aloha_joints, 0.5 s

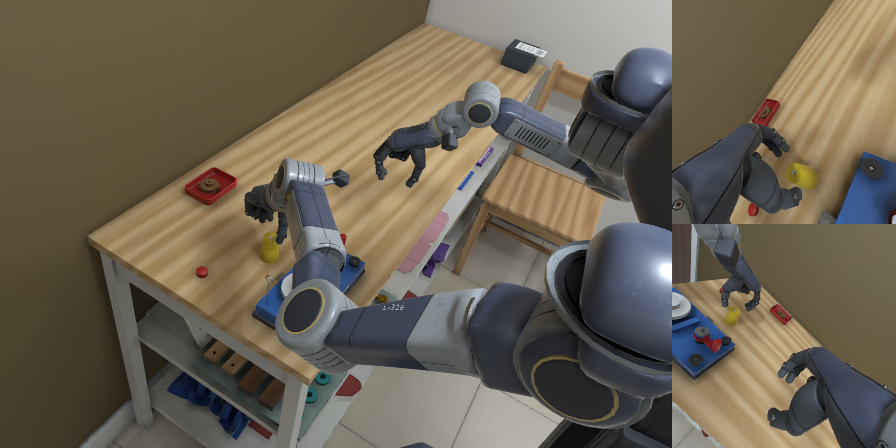R joints 104 54 -95 117 51 -66 7, 398 -346 174, 0 0 -100, 100 8 0, 45, tips 15 17 124, 24 77 125, 6 77 125, -10 40 66, -22 39 59. L joints -10 56 -63 49 34 -51 23, 576 -143 86, -1 0 -100, -81 58 1, 52, tips 15 -13 125, 24 -80 125, 7 -80 125, -10 -40 66, -22 -39 59. Torso joints 663. Base. Camera 212 556 820, 24 -71 -66, -89 -43 15
[-0.180, 0.972, -1.097, 0.859, 0.597, -0.883, 0.395, 0.55, 0.015, -0.013, 0.125, 0.024, -0.080, 0.125, 0.007, -0.080, 0.125, -0.010, -0.040, 0.066, -0.022, -0.039, 0.059, 1.814, 0.939, -1.653, 2.051, 0.890, -1.146, 0.126, 0.47, 0.015, 0.017, 0.124, 0.024, 0.077, 0.125, 0.006, 0.077, 0.125, -0.010, 0.040, 0.066, -0.022, 0.039, 0.059, 0.663, 0.000, 0.000, 0.000]

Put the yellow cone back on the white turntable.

[-0.181, 0.969, -1.125, 0.836, 0.604, -0.845, 0.405, 0.52, 0.015, -0.016, 0.125, 0.024, -0.079, 0.125, 0.007, -0.078, 0.125, -0.010, -0.040, 0.065, -0.021, -0.039, 0.059, 1.812, 0.941, -1.650, 2.051, 0.892, -1.147, 0.126, 0.47, 0.015, 0.017, 0.124, 0.024, 0.078, 0.126, 0.006, 0.077, 0.125, -0.010, 0.041, 0.066, -0.021, 0.039, 0.059, 0.662, 0.000, 0.000, 0.000]
